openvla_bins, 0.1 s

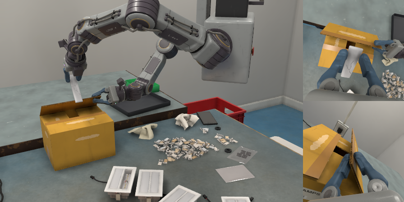R -230 -11 1338, -89 17 -43, -31 -92 26, 2. L -285 -86 1192, -27 57 78, 89 -17 43, 23. Base. Camera 672, -1 -93 -36

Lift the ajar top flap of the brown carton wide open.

126 124 130 116 131 122 0 128 128 128 128 128 128 70 128 128 128
